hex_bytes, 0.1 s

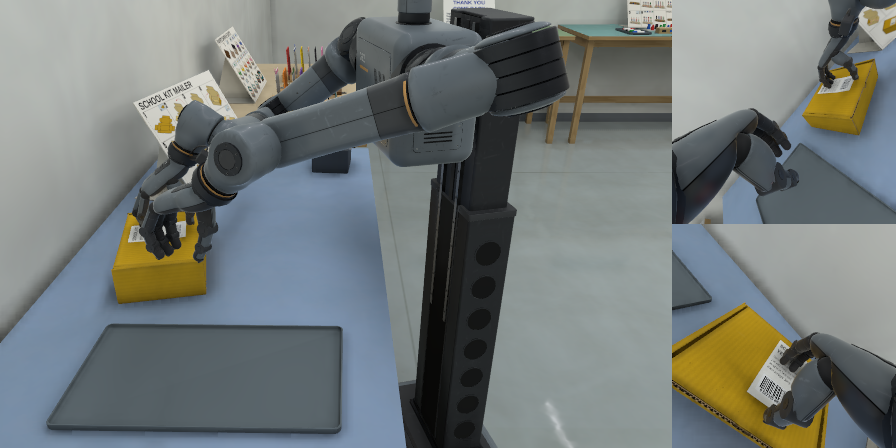R -349 523 1069, 10 99 4, -97 11 -24, 66, tips 17 5 124, 27 88 124, 6 88 125, -16 85 121. L -234 423 777, -13 99 6, 91 14 -38, 30, tips 17 -23 124, 26 -70 125, 6 -70 125, -15 -71 121. Base. Camera 1470, 0 44 90, 100 0 0

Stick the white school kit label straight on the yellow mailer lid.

8017F28018008008004BA800800800800800800800800800800800800800800800800800800AFA800800800800800800800800800800800800800800800
